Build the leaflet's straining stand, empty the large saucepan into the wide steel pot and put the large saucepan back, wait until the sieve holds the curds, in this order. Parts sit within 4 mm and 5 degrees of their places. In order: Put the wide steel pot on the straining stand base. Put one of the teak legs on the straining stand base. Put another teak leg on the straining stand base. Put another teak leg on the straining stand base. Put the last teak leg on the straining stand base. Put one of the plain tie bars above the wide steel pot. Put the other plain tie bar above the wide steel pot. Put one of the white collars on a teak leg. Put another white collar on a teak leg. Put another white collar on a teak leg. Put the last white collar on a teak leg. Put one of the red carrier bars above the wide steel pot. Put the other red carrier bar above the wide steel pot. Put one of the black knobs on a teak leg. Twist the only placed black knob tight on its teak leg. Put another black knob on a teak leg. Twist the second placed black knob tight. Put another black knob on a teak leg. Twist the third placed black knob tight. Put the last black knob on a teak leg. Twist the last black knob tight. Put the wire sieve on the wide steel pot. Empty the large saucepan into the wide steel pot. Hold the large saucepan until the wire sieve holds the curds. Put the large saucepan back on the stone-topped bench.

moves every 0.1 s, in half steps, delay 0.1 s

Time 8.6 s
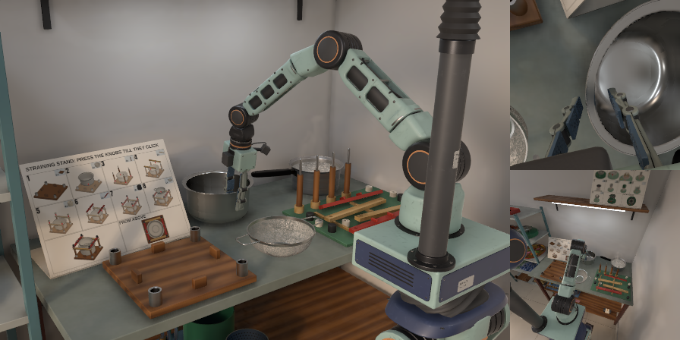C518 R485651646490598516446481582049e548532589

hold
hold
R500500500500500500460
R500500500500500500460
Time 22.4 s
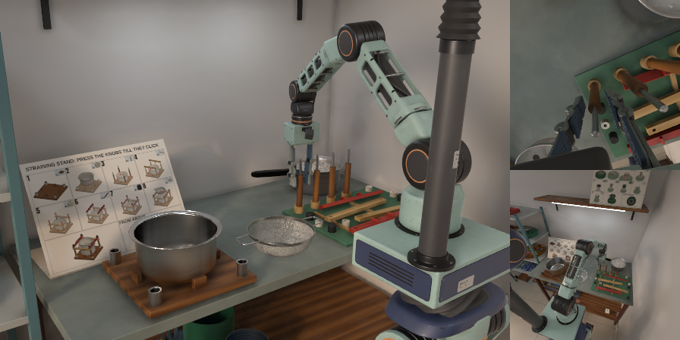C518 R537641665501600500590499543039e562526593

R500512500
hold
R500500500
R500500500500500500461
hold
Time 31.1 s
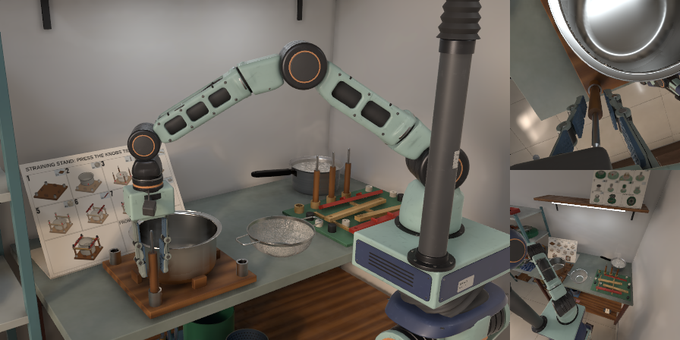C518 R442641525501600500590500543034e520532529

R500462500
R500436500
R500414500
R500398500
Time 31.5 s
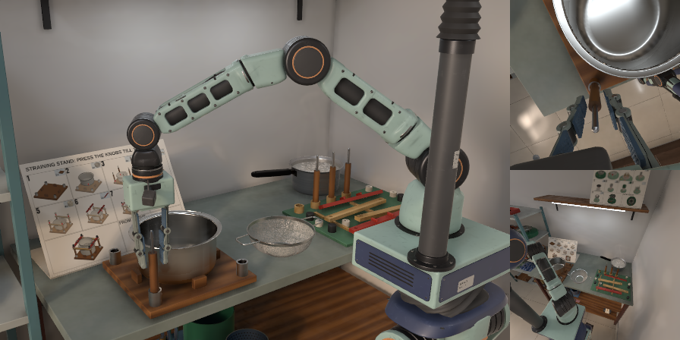C518 R442633525500600500590500543034e523529529

R502392501
R507394508
R515404523
R535436551
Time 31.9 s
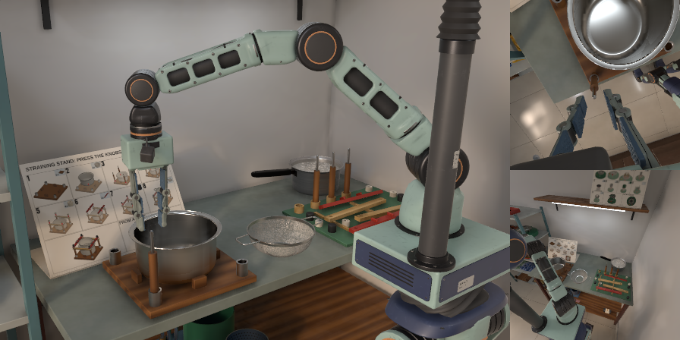C518 R442610526500600500590500543034e528522529

R553474578
R565498590
R565506590
R565510590
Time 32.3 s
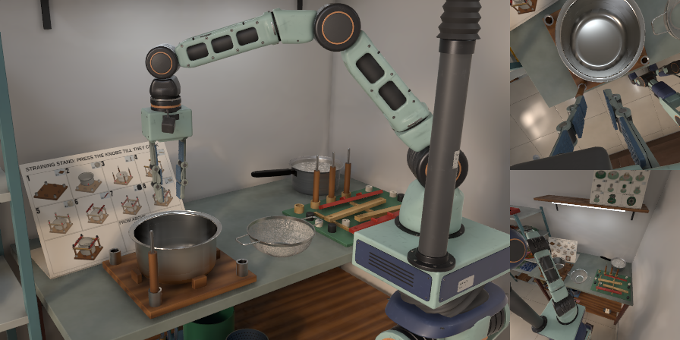C518 R453602540500600500590500543034e539513535

R564510592
R566510593
R565508590501500498503
R565508590
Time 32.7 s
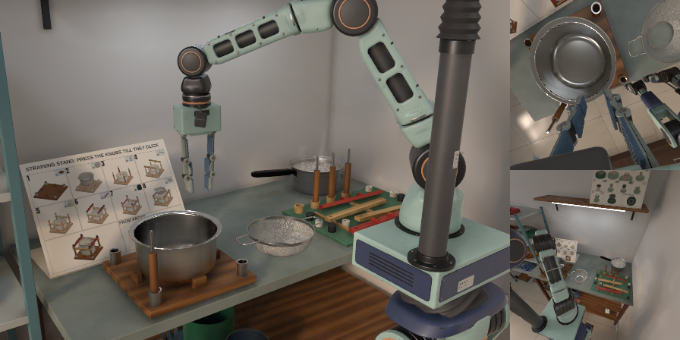C518 R467604560500600500590500543034e549506541

R563508589
R565508590
R564508592
R562508591500500500500
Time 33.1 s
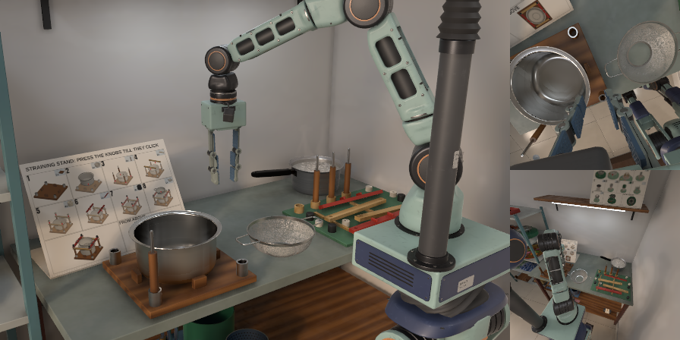C518 R482606579501600500590499543037e556503546

R563508589
R567510591
R565508590
R564508592
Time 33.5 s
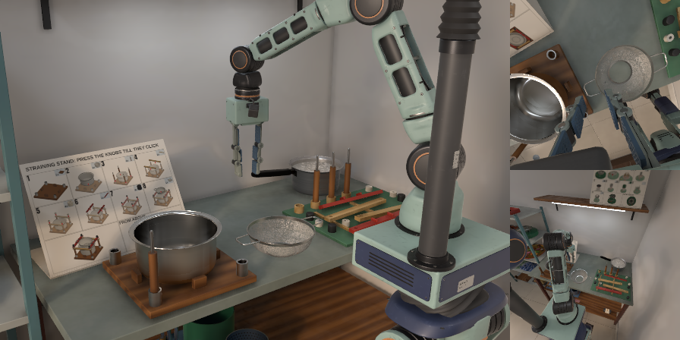C518 R496608599500600500590500544037e561502552

R563510589
R565510590
R564508592
R564508592
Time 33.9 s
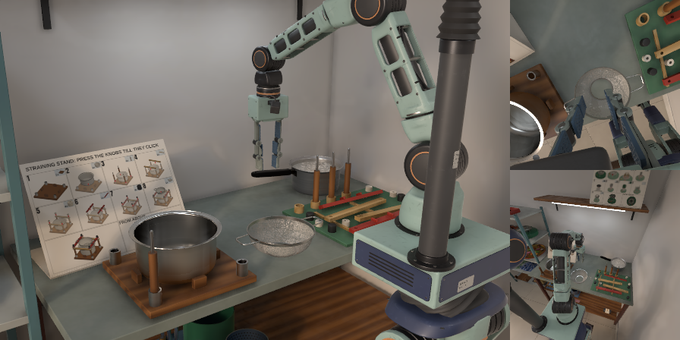C518 R510610618500600499590500544037e563503559

R565510590
R565508590
R567508591502500501503
R564508592
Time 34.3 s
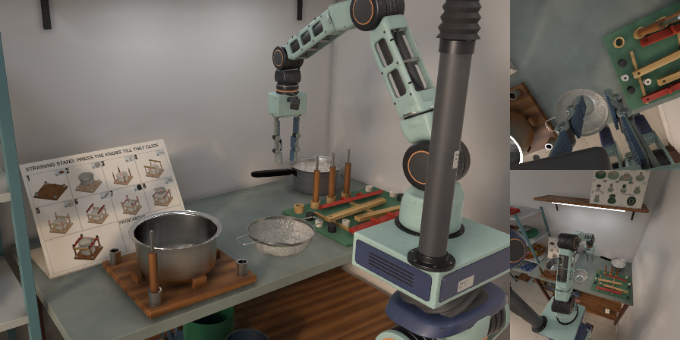C518 R524611637501600499590500544037e565506568

R562508591
R565510590
R564510587
R558508582
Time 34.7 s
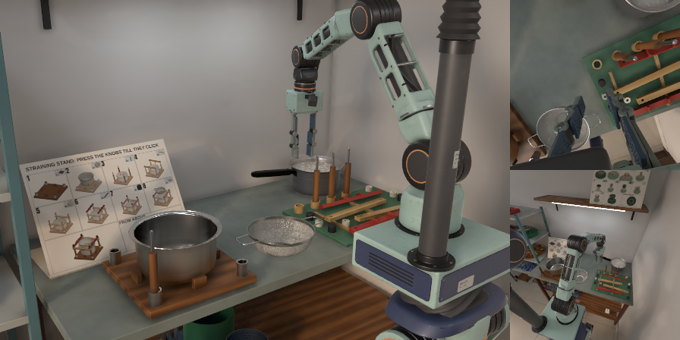C518 R539613657500600499590500544040e567512580

R550506574
R538504554
R527502536
R512502517
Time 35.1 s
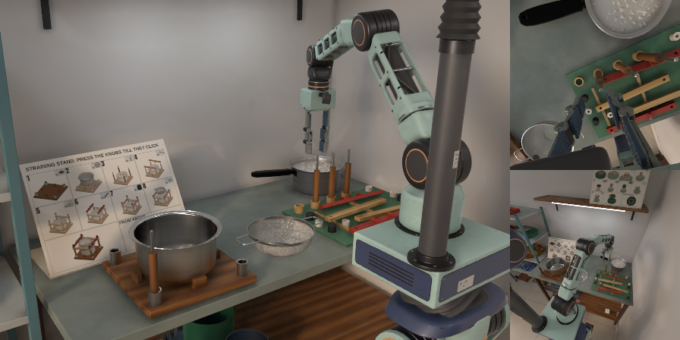C518 R550615672500600499590500543040e570520591

hold
hold
hold
R500512500
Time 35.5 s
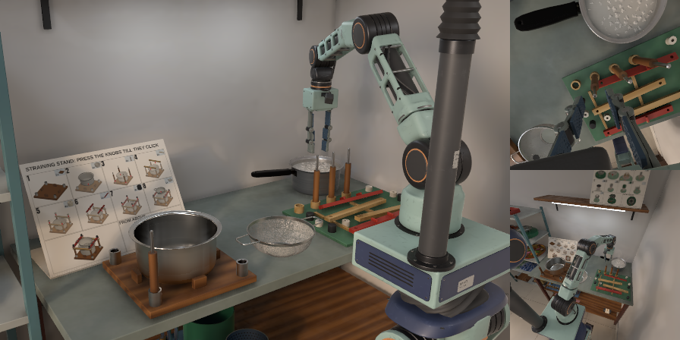C518 R552615675500600500590500543040e570521592

R500530500
R498554499
R500568500
R500580500
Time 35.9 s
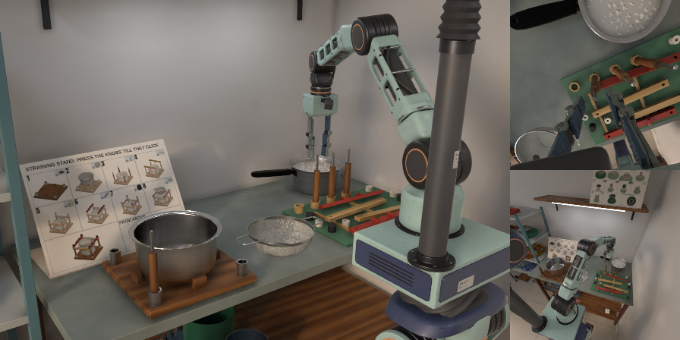C518 R551621675500600500590500543040e570522593

R500578500
R500568500501500498500e484524514
R500548500e486518511
R500534500e492514507
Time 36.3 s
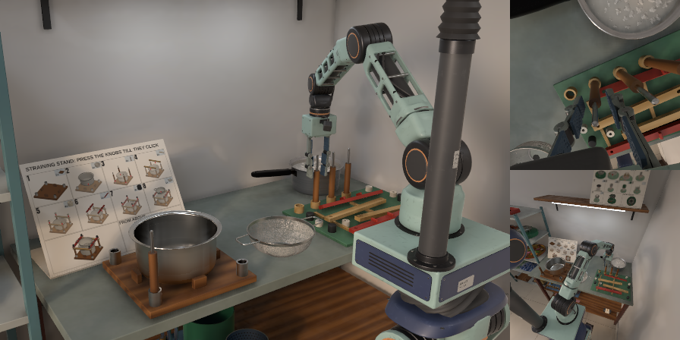C518 R552638674500600500590500543040e567528597

R501524498
R500514500
hold
hold
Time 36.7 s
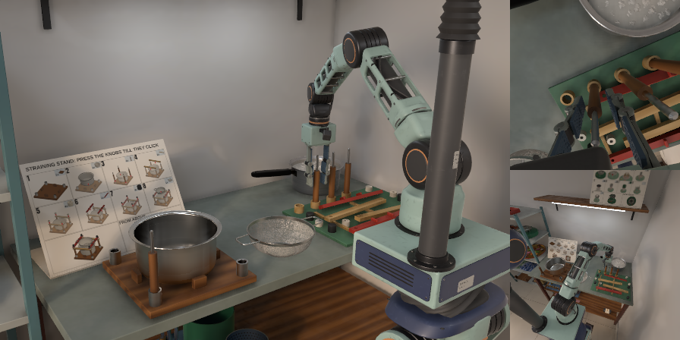C518 R552643674501600500590499543040e566530599

R500498500500500500460
hold
R500500500
hold
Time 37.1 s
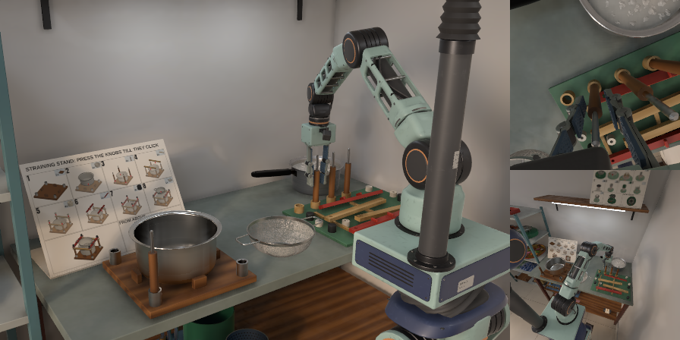C518 R552643674501600500590499543030e566530599

hold
hold
hold
hold
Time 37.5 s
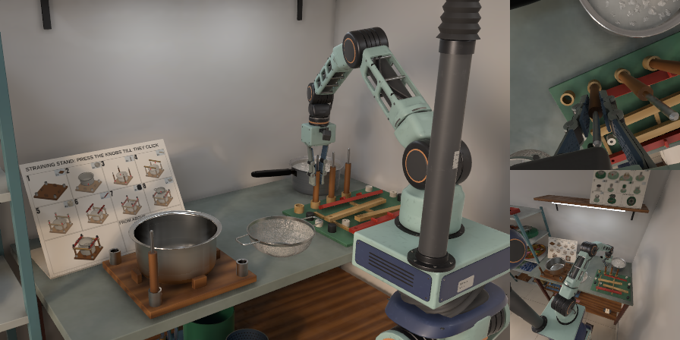C518 R551643674501600500590499543018e566530599

R500484500
R496464498
R482446487
R464444473
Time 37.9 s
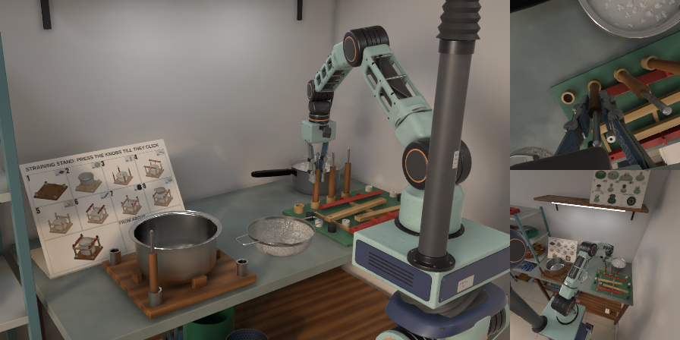C518 R551640674501600500590499543018e567529598

R437458456
R420478440
R412492434
R410496433
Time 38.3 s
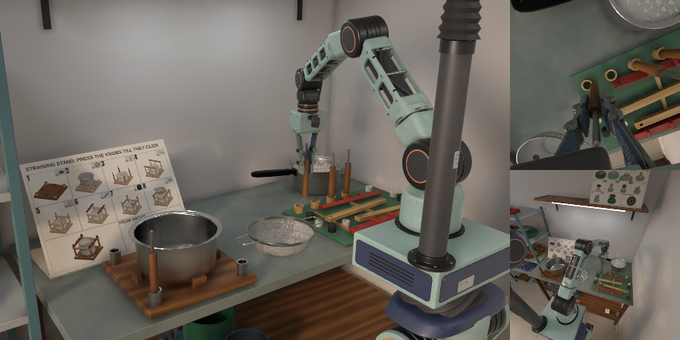C518 R539631666501600500590499543018e562522590

R409498435499500502500
R409498435
R410498433
R408498433
